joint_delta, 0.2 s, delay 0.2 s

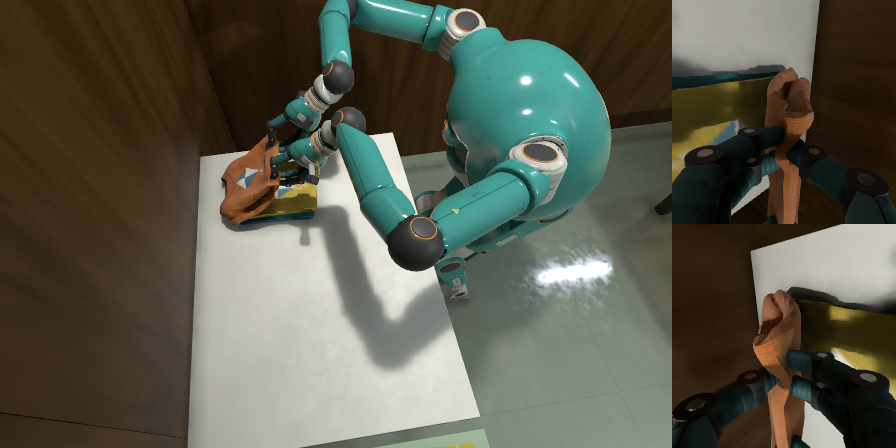R joints 121 54 -74 113 -127 81 87, 614 -37 925, 71 10 -69, -70 0 -72, 3, tips 0 -11 144, 12 9 144, -12 9 145. L joints 122 60 -77 115 -125 78 86, 614 67 923, 71 -9 -69, 70 -1 72, 0, tips 0 9 145, 12 -7 146, -12 -7 147. Torso joints 335. Base. Camera 540 668 1660, -5 -52 -85, -99 14 -2

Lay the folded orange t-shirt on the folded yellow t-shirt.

R489502476548455508551497t500520489i500486494m500487494 L490504476551449509555500t500475486i500518491m500519490 B500500500
